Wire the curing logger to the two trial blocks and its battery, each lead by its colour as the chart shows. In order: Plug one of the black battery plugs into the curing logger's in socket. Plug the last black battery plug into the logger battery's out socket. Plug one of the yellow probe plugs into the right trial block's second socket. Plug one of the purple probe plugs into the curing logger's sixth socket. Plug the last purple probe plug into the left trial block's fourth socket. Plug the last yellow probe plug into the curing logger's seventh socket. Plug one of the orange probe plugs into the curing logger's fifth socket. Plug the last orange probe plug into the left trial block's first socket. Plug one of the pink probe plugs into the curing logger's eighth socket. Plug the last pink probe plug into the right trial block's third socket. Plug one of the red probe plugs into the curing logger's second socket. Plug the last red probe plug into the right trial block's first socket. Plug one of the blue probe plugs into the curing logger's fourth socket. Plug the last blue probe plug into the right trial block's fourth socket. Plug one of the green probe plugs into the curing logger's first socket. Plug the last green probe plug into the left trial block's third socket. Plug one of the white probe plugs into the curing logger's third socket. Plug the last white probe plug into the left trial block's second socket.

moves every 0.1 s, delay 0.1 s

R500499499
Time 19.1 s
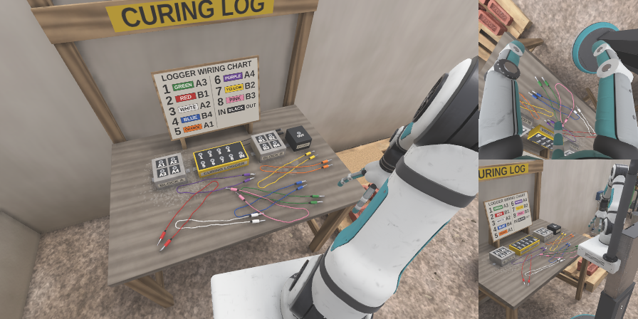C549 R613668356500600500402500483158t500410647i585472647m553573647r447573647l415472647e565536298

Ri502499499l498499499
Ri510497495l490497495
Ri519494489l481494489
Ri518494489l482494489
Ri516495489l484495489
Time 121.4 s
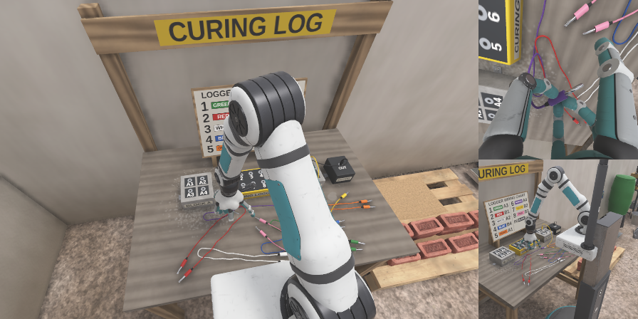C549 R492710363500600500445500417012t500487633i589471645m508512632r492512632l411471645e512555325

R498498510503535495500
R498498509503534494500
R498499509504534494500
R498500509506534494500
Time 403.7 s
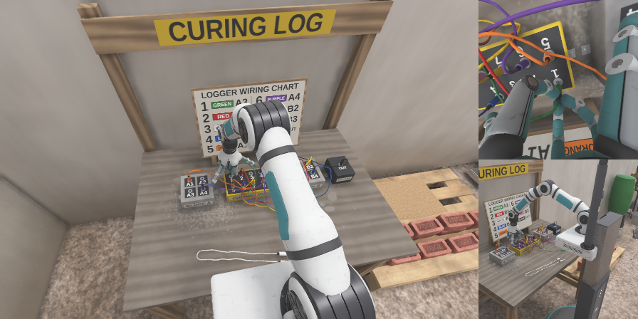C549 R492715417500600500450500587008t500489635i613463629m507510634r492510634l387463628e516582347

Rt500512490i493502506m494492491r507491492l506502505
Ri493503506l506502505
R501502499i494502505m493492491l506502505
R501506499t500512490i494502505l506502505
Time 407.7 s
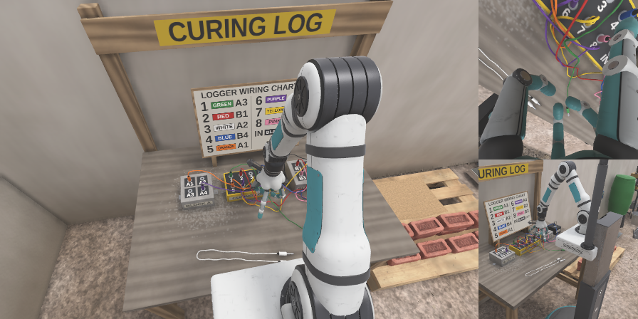C549 R534698374500600500599500488025t500480632i611464631m512517632r488517632l390464632e538547323

R554502478500541500500i501500499
R553504479499541499500
R551506480499541499500
R546512482500541499500
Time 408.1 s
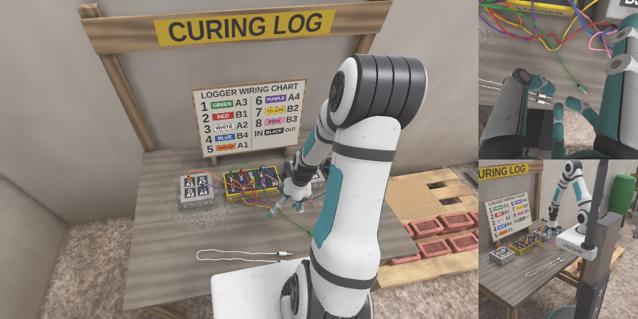C549 R557699365499600500573501432026t500479633i612464630m512517632r488517632l389464631e550545321

R541517485500540499500i502499498
R534520489500538499500
R528521492500536499500
R521519494500532499500
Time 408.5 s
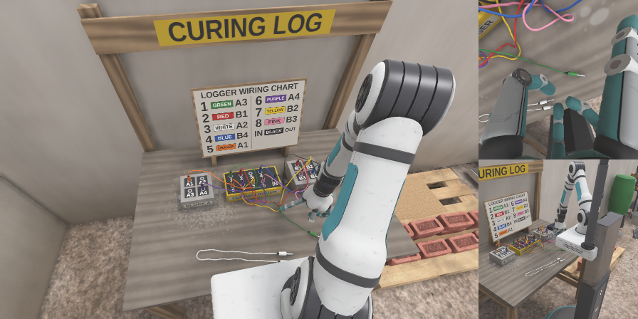C549 R573705359499600500527500404026t500479633i612464630m512517632r488517632l389464631e562549323

R516515495500526500500
R509508497500515500500
hold
hold
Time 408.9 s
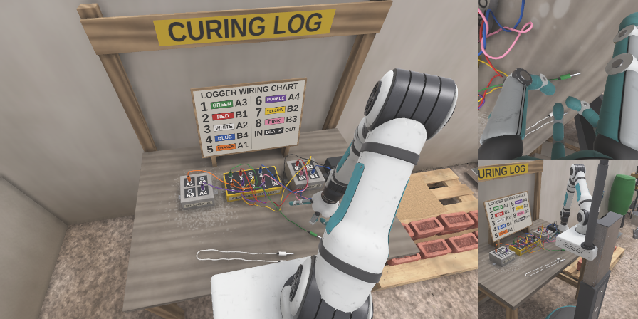C549 R582713357499600500482500402026t500479633i613463629m512517632r488517632l389464631e568554326

hold
R500513494500502500500t500497500m502502500r498503500
R501528490500504500500
R501537487500506500500
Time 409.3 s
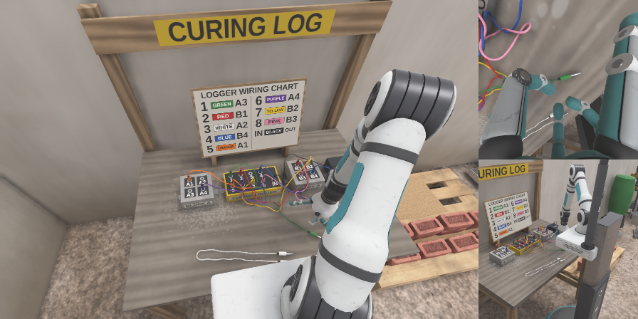C549 R582715356500600500481500402027t500478633i613463629m512518632r488517632l389464631e569556328

R501539487500507499500
R500536488500506500500
R500530490500505500500
R500524493499503500500
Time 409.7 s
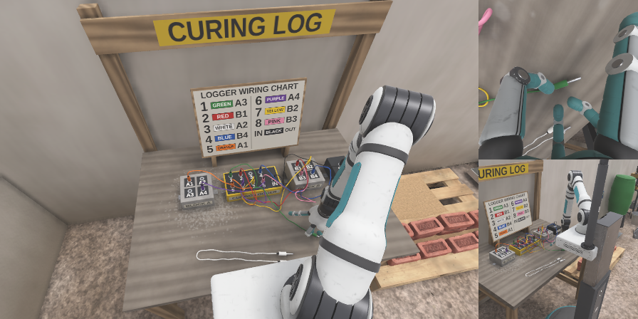C549 R582732351500600499472499404032t500476633i613463629m514519632r486520632l389464631e575569336

R500520496498501501500
R500514498
R500508499
R500504499
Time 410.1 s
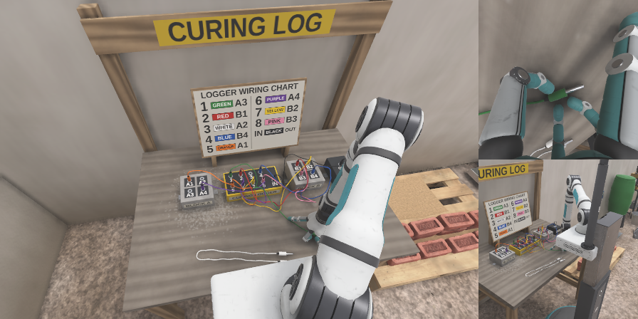C549 R582740349499600497469497405032t500476633i613463629m514519632r486520632l389464631e577577340

R500502499
R500501499500500500500l497498496
Rl496498496
Rl496498496
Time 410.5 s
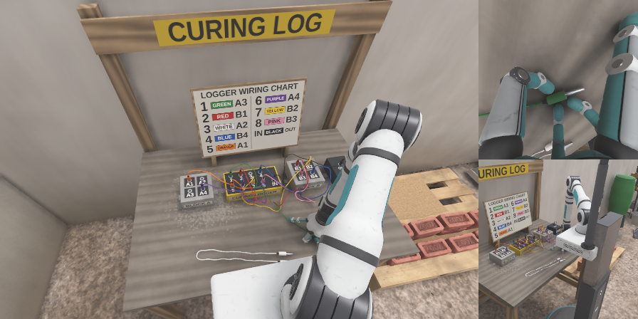C549 R582742349498600497469497405032t500476633i613463629m514519632r486520632l388464630e578579341

R499500500t500502500m499499500r501499500l498499498
Rt500505500m497496500r502496500l501500500
hold
Rt500504500m497496500r503496500
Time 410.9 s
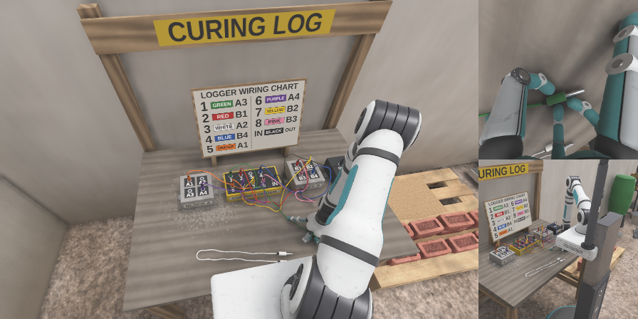C549 R582743349499600497469497405029t500478632i613463629m513518632r487519632l386463628e578579341

Rt500504501m497496500r503496500l500500501
Rt500504501m497496500r503496500
Rt500504500m497496500r503496500
Rt500499500m500499500r503496500
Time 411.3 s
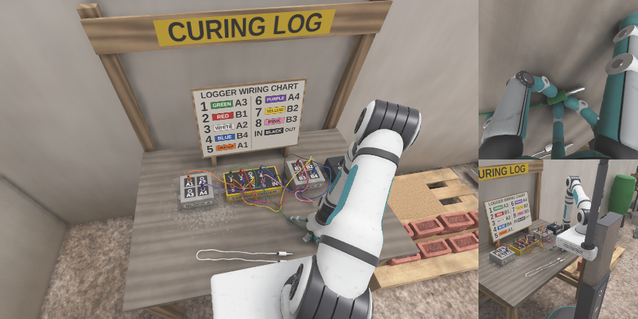C549 R582742349499600497469497405017t500484633i613463629m509514633r490514633l387463628e578579341

Rr503496500
Rr503496500
Rt500501500m499498499r500499499
Rt500504498i498501502m497496497r501498497l503501503
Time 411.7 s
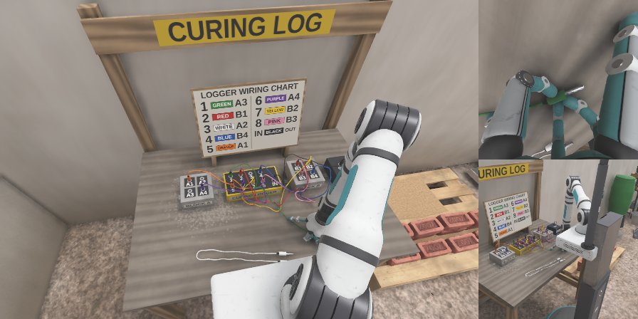C549 R582742349499600497469497405014t500483632i613463629m509513633r493510633l387463629e578579341

Rt500507496i495502505m496495496r503496496l506502505
R500500499i493502506m496494496r503495496
Rt500506496i493502506l506502505
Rt500506496i494502505r503495496
